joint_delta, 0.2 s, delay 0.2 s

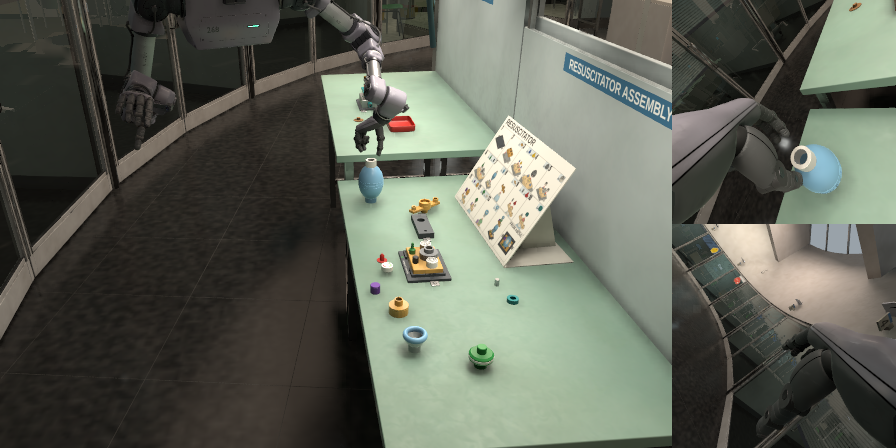R joints -20 14 135 -23 -35 16, 450 -343 472, 69 -31 -65, 71 12 69, 96, tips 15 -12 123, 26 105 124, 5 106 125, -16 106 122, -40 102 103. L joints -38 52 117 68 -97 -135, 119 430 199, 0 0 -100, 90 43 0, 54, tips 15 -12 125, 24 -81 126, 5 -81 126, -11 -40 66, -27 -37 60. Torso joints 645. Base. Camera 1894 -446 916, -82 34 -45, 39 92 -2

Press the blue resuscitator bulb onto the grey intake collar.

R500500500500500499500 L512464480471485483501t500500500i500500500m500500500r500500500l500500500 B500500500
